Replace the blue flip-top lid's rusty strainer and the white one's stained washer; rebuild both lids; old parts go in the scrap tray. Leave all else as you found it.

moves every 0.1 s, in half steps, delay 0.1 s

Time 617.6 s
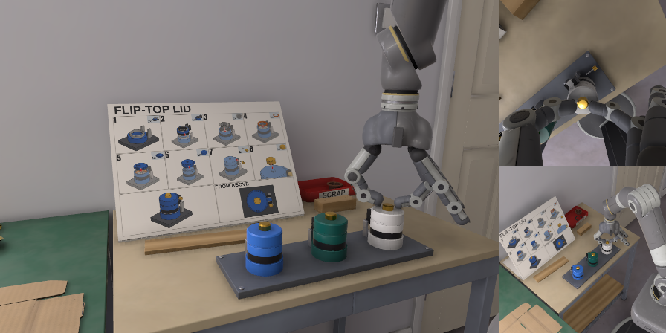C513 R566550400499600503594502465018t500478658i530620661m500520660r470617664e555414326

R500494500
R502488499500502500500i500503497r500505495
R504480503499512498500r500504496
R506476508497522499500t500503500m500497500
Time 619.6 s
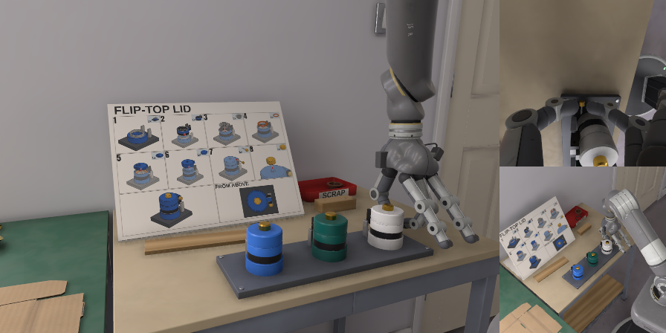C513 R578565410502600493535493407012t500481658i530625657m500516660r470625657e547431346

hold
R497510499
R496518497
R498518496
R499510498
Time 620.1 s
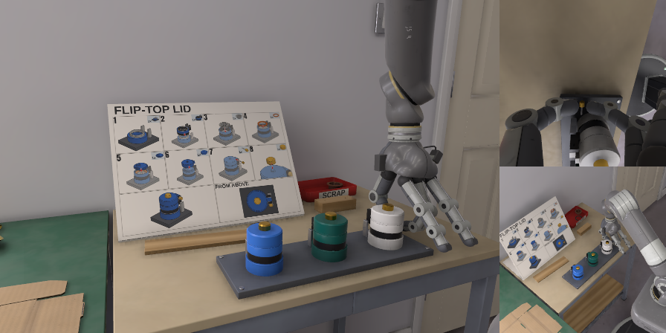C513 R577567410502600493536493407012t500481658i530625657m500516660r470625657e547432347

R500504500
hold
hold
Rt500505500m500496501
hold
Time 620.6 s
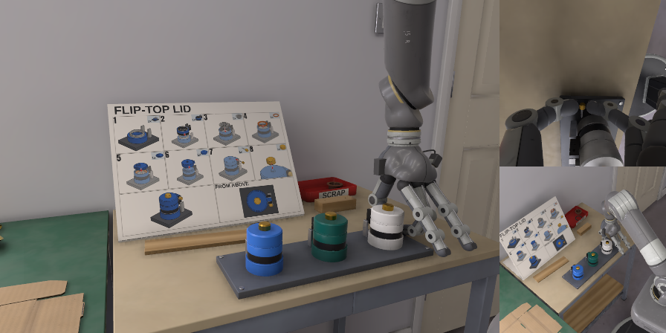C513 R577568410502600493536493407011t500481658i530625657m500516660r470625657e547433347

Rt500505500m500495500
Rt500504500m500495500
Rt500504500m500495500
Rt500500499m500498499
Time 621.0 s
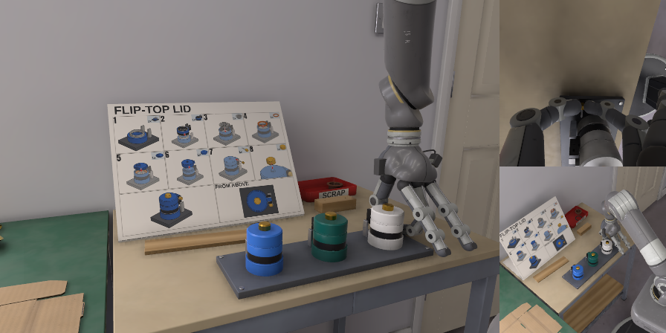C513 R577568410502600494536493407002t500486659i530625657m500511661r470625657e547433347

Rt500501498i500495504m500496497r500496504
Ri500493506r500494505
Rt500503498i500493506m500495497r500493506
Ri500492506r500492506
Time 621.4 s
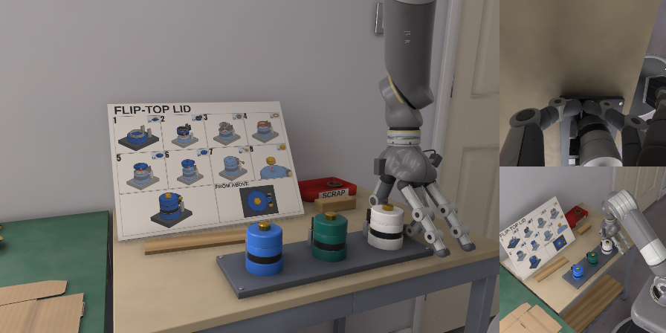C513 R577568410502600493536493407002t500485658i530620661m500511660r470620660e547433347

Ri500492506r500492506
Ri500492506r500492506
Ri500492505r500492505
hold
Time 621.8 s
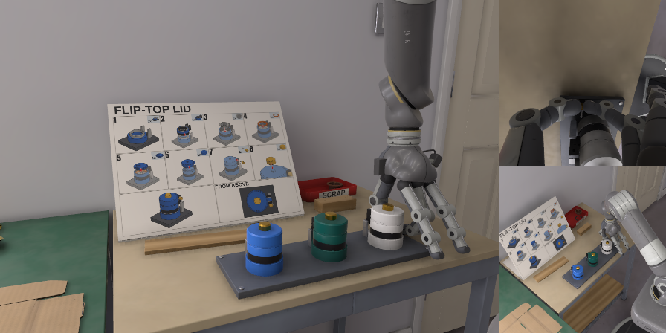C513 R577568410502600493536493407002t500485658i530611668m500511660r470611667e547433347

R500496500r500495503
R500490500
R500480500
R500468500496500497500
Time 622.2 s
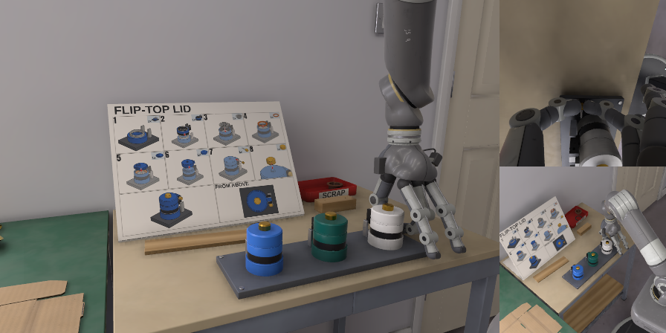C513 R577567410502600493536493407002t500485658i530606670m500511660r470606671e547431346

R504462504486500494500
R508464512475500490500
R514468515468500489500
R516472514465500488500
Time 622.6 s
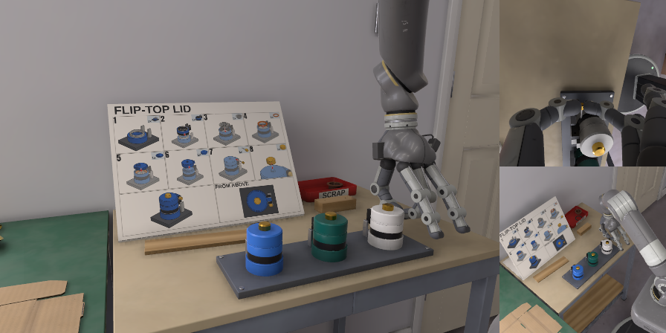C513 R578559411507598481535479409002t500485658i530606670m500511660r470605671e544436350

R516474514466500486500
R514480515466500486500
R513484513467500488500
R511488513467500488500
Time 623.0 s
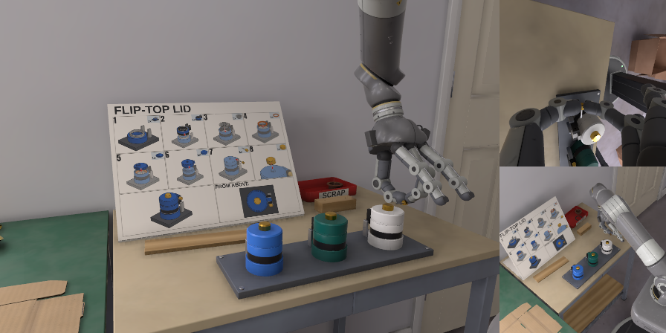C513 R582553414517589457532454417002t500485658i530606670m500511660r470605671e545450360

R502494508465500488500
R488504504467500488500
R470520495473502491500
R455530487481502494500
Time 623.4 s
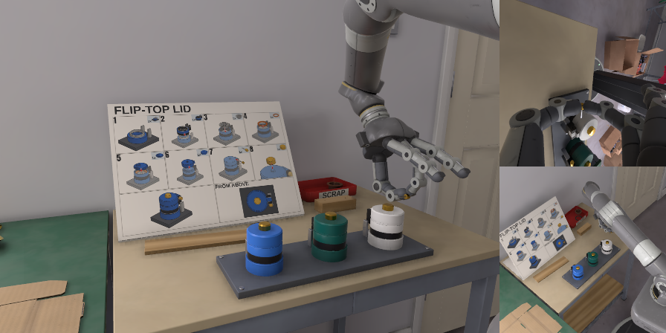C513 R581552415524574438526433431002t500485658i530606670m500511660r470605671e547467368

R462528486489500496500
R472520489
R486510494
hold
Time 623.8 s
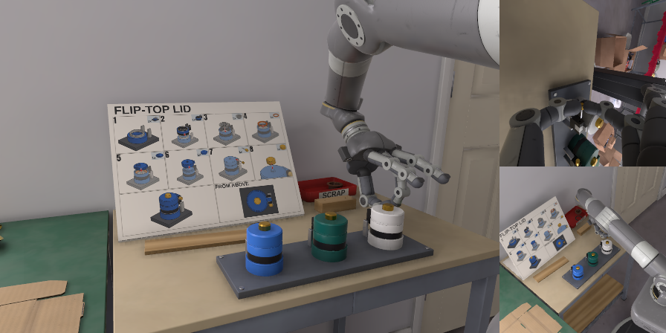C513 R574557412526569433525428435002t500485658i530606670m500511660r470605671e544471368

hold
hold
R499500498
R496500497
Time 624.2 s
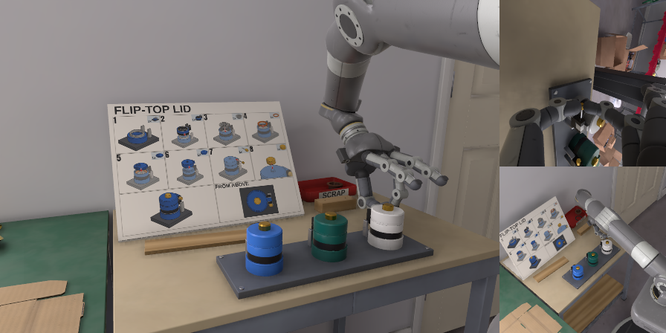C513 R573557412525569433525428435002t500485658i530606670m500511660r470605671e544471368

R494498496
R492498497
R493500499
R495502498
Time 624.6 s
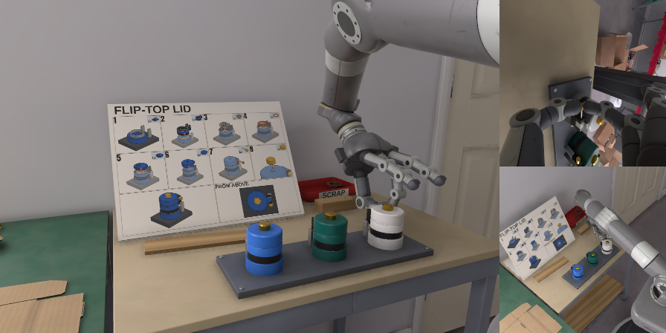C513 R572557412525569433525428435002t500485658i530606670m500511660r470605671e543470368

hold
hold
hold
R495498498
R487498496
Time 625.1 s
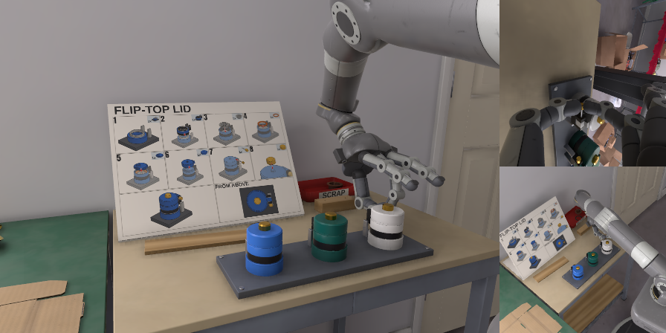C513 R571557411525569433525428435002t500485658i530606670m500511660r470605671e542470368

R483500493
R484500495
R489500496
R492500497
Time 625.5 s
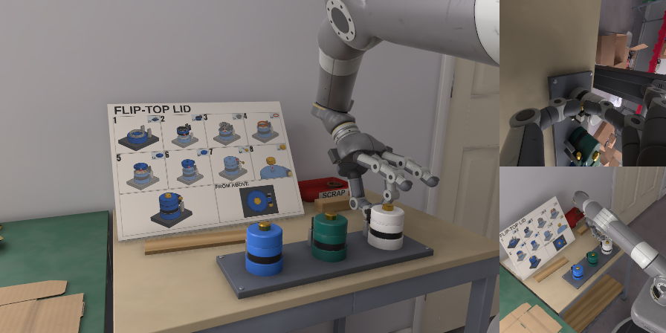C513 R568557410525569433525428435002t500485658i530606670m500511660r470605671e540469367

R494500496
Rt500502499i500499501m500496498
R497500499t500501500i500499500m500499500
Rt500499500i500500499m500501500
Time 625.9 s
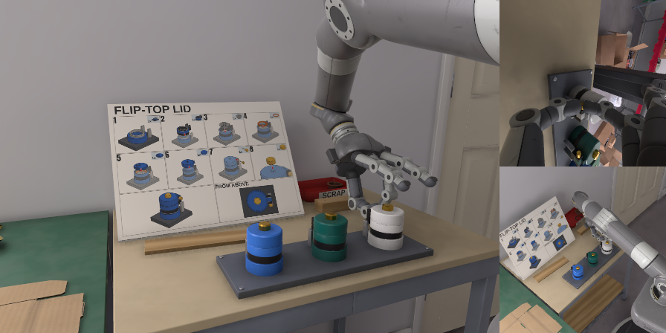C513 R567557410525569433525428435002t500485658i530606671m500511660r470605671e540469366

R497502499t500498500i500501500m500502500
hold
Rt500499500m500502500
Ri500499500
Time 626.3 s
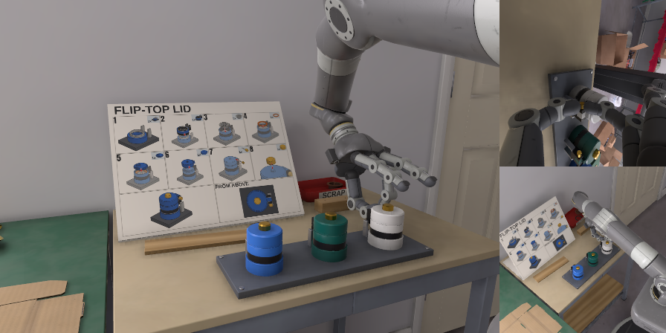C513 R567557410525569433525428435004t500484658i530607670m500512660r470605671e540469366

Rm500502501
R500500500m500502501
R503500501
R505500502m500503502
R508500503
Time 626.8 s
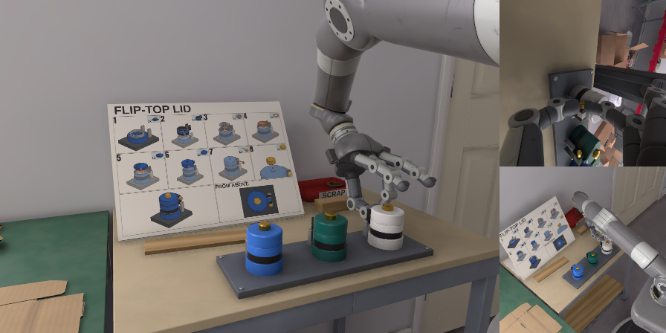C513 R567557410525569433525428435005t500484658i530606670m500513660r470605671e540470367

R511500504m500501501
R512500505i500504498m500500499r500505497
R511500504i500511493r500512492
Ri500513491r500514490
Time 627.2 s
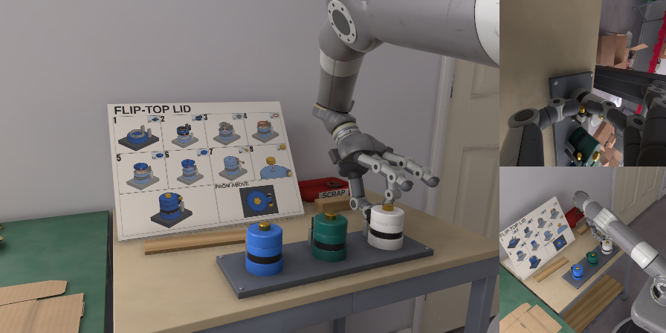C513 R569557411525569433525428435007t500484658i530608669m500514661r470608670e541470367

Ri500512491r500513491
Ri500508493r500508493
Ri500505496r500505496
R501498502i500503497r500503497
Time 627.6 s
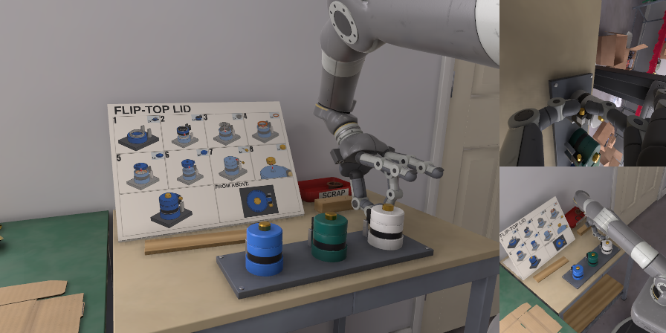C513 R570557411525569433525428435007t500484658i530622659m500514660r470622659e542470367

R502496504502500499500
R502494504503500501500i500501499r500501499
R502488504504498503500
R506482504506496504500e503470492
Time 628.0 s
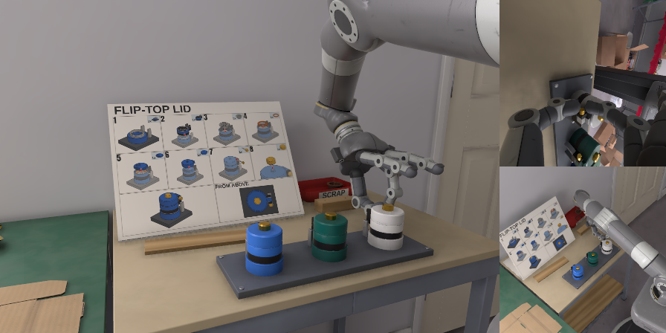C513 R570556412525570434525429434007t500484658i530624657m500514660r470624657e542469367

R507472501511496504500e501452484
R509462496511496504500t500496500m500504500
R508456489513494504500t500488500m500513500
R508452485513494504500t500480500m500520500
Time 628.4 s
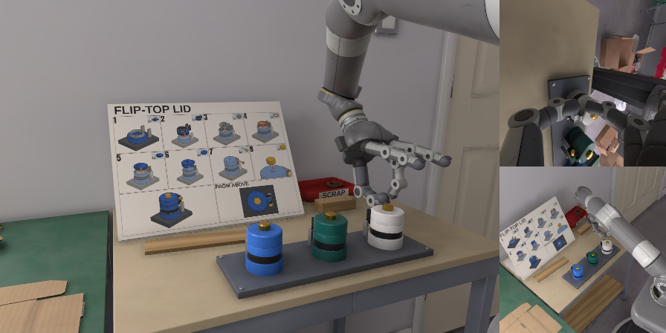C513 R572549411525576440529435430010t500482658i530625657m500516660r470625657e541457362

R508450480512494505500t500480507m500523511
R512452479512494505500t500483509
R511454477512496505500t500490508m500509508
R509456473512496505500
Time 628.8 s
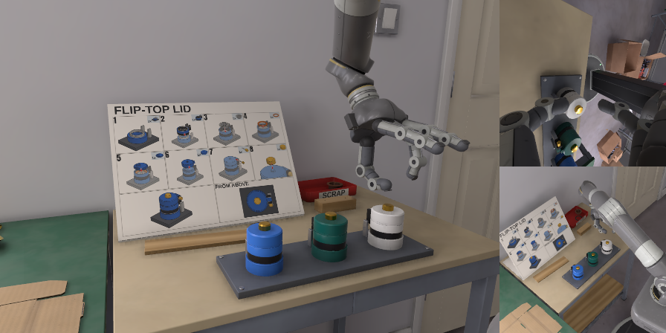C513 R574539407524583449535444425056t500461665i530625657m500540670r470625657e540441352

R511458472511496504500
R512458470509496504500
R511460468509496504500
R512464467507496505500
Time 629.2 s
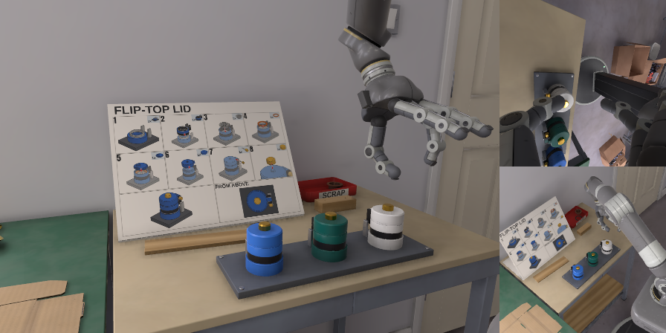C513 R576530401522587457540452422061t500457669i530625657m500541671r470625657e542428341

R512468470506496504500t500499500
R511474472505498502500
R507480479
R507486483501500502500
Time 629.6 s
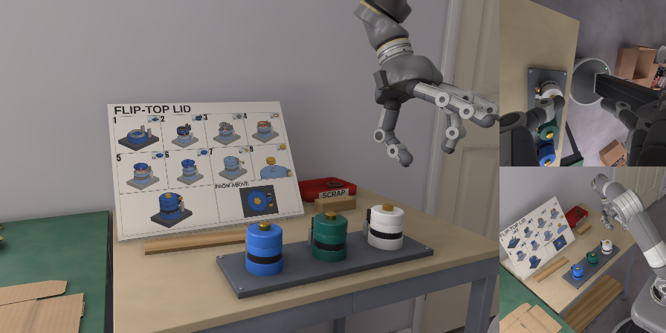C513 R579524394521590462543457420061t500457669i530625657m500541671r470625657e544420332

R505492488501498502500
R504494491
R500496496
hold
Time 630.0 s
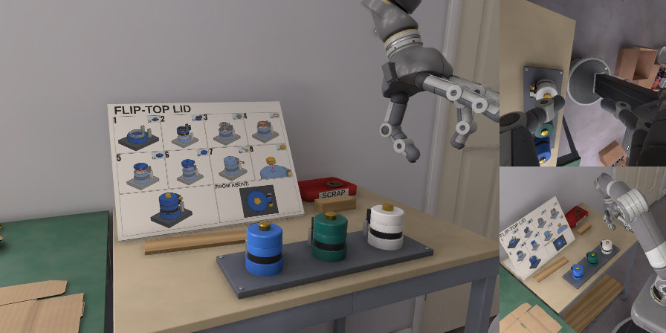C513 R580522392520591463544458421061t500457669i530625657m500541671r470625657e545418330

hold
hold
hold
hold
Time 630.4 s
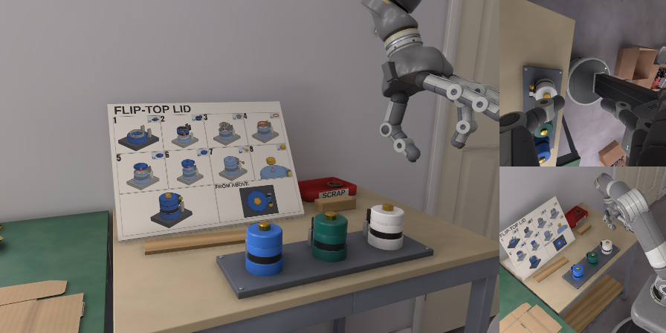C513 R580522392520591463544458421061t500457669i530625657m500541671r470625657e545419330

hold
hold
hold
hold
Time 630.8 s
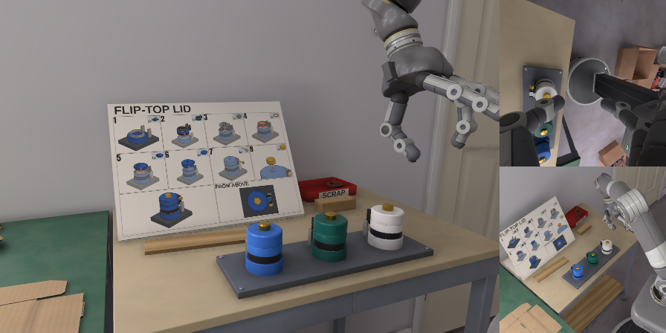C513 R580522392520591463544458421061t500457669i530625657m500541671r470625657e545419330

done
